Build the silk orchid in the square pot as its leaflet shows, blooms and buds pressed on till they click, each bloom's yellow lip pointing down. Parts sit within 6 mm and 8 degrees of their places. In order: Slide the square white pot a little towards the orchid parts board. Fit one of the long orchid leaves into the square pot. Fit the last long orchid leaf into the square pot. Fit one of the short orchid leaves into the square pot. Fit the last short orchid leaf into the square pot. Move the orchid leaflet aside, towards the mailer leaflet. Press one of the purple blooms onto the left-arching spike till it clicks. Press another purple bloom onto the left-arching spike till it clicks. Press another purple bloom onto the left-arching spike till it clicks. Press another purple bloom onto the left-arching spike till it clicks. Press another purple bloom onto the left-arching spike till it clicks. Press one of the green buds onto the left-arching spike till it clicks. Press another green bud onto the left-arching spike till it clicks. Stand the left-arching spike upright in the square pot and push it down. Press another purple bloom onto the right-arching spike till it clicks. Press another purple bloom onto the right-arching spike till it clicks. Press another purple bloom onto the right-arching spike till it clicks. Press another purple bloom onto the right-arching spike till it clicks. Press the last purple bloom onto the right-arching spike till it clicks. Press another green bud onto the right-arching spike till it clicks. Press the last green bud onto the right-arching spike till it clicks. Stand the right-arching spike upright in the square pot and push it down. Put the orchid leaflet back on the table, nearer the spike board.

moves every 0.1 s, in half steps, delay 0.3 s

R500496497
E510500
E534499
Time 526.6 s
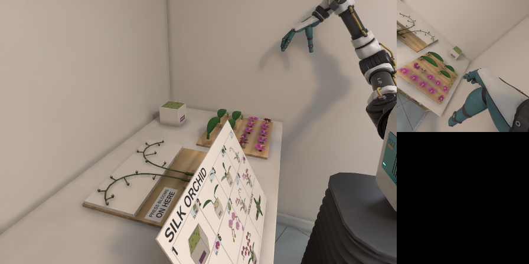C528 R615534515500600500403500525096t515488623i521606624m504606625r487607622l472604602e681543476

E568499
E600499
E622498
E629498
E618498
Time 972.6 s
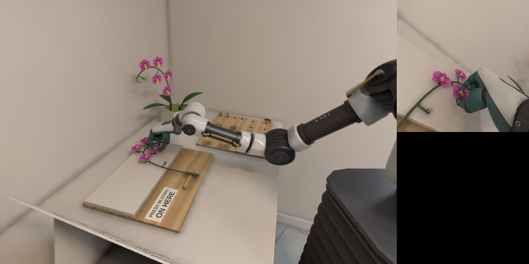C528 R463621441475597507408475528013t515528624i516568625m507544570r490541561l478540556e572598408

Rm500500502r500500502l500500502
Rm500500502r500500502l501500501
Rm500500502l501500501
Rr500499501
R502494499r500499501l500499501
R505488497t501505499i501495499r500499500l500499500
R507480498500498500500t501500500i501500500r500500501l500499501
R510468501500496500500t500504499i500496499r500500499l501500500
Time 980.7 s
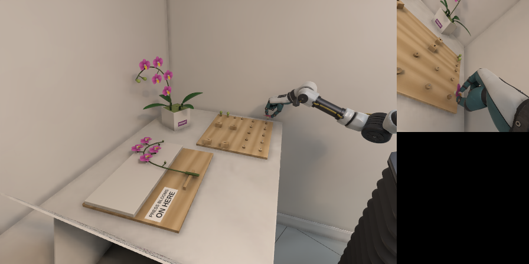C528 R600617523490594532415475547003t515535625i515562626m506544569r490541561l478540555e682600445

R480498459524514480500
R482500459524514480500
R483502461526514480500
R483506461526512480500
R484510465523510482500
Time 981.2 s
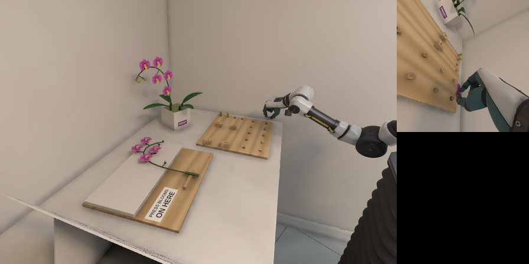C528 R596617514510586550417479552003t515535625i515562626m506544569r490541561l478540555e669607430

R487512470517510486500
R491516479514508491500
R494518485511504493500
R498512492505502497500
hold
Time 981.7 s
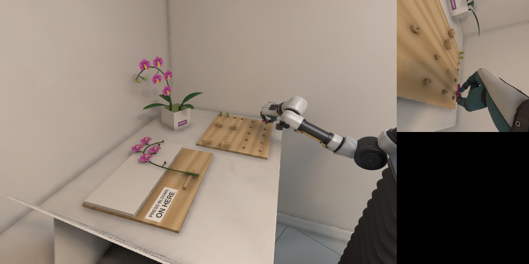C528 R593619507526574562419481556003t515535625i515562626m506544569r490541561l478540555e660610417

hold
hold
R499500496502498500500
R499506494504496499500
R501510496
R501508498
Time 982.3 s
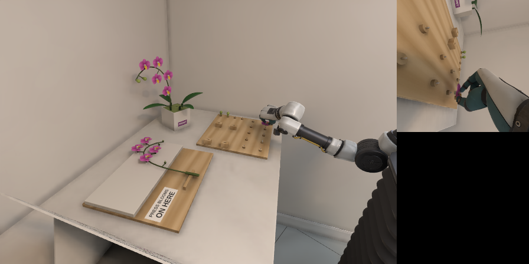C528 R593621506527572564419481556003t515535625i515562626m506544569r490541561l478540555e660610416

R501506498
R500506498
R500506498
R501506498
R501506498
